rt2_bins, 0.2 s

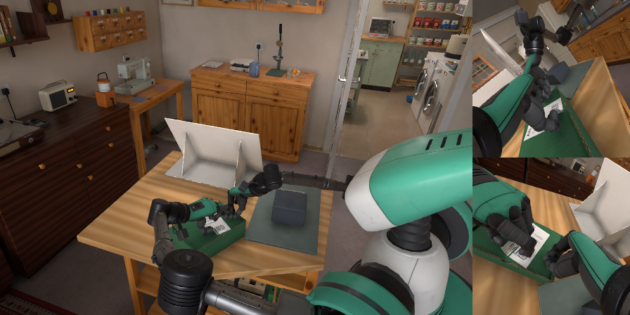R 562 -52 87, 2 23 -97, 100 -7 0, 0, tips 12 40 122, 23 48 125, 4 49 124, -10 41 60, -22 40 55. L 548 27 98, -13 -48 -87, 23 84 -50, 27, tips 15 -18 106, 16 -76 107, 6 -44 74, -10 -40 66, -22 -39 60. Base. Camera -7 564 791, 59 -64 -49, -72 -69 3

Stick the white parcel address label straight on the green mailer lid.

0 128 128 128 128 128 128 255 128 128 128 128 128 128 128 128 128 128 128 128 128 128 128 128 128 129 121 130 128 184 128 128 128 128 128 128 128 128 128 128 128 128 128 128 128 128 128 128
